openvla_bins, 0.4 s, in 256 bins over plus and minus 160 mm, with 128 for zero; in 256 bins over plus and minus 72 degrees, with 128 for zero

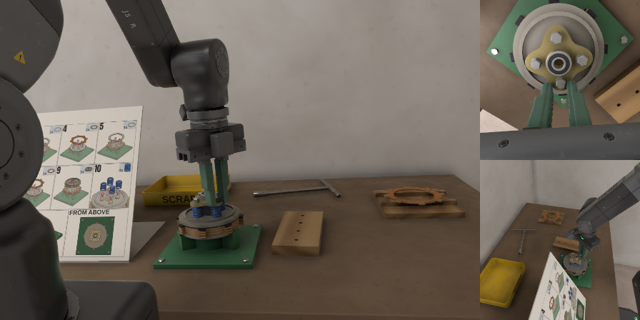R -40 63 678, 9 97 22, 80 -20 56, 15. Base. Camera 1128, -8 -97 -21

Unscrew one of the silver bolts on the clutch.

129 125 139 128 128 128 34 128 128 128
